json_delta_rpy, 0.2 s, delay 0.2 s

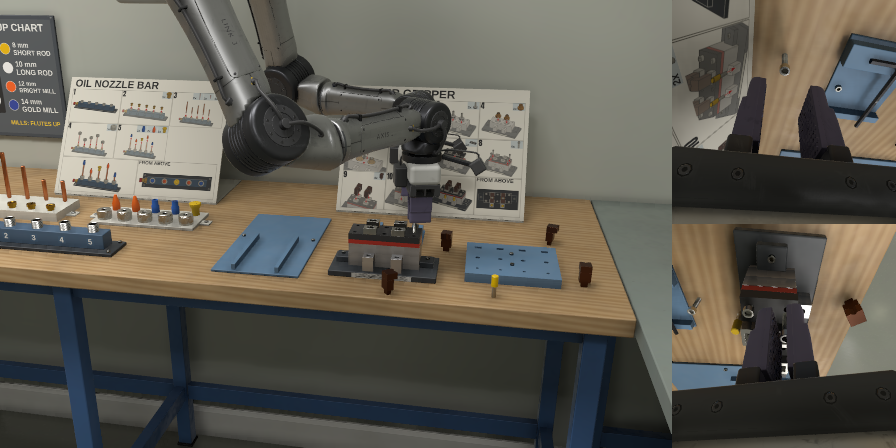R 421 -59 118, 0 0 -100, 24 -97 0, 9. L 384 213 79, 0 0 -100, -1 -100 0, 30. Base. Camera 500 -1310 573, -17 92 -36, 98 18 0

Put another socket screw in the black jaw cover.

{"right": {"position": {"x": 0.0, "y": -1.4, "z": -4.1}, "grip": 0.00}}
